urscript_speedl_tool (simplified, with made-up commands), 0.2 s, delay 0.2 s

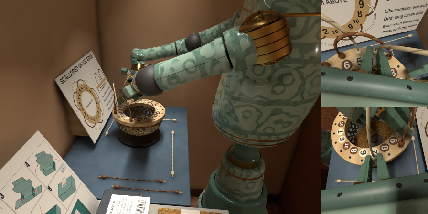R -90 496 1094, 6 67 -74, -100 1 -7, 12. L -164 498 1031, -61 71 36, 52 1 85, 11. Base. Camera 651, 1 46 89, 100 -3 0

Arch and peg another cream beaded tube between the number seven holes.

right: speedl(in_tool([0.001, 0.001, 0.005, 0.00, 0.00, 0.00]), a=5)
right: rq_move(255)
left: speedl(in_tool([0.000, 0.000, 0.000, 0.00, 0.00, 0.00]), a=5)
left: rq_move(255)
set_base([0.000, 0.000, 0.00])
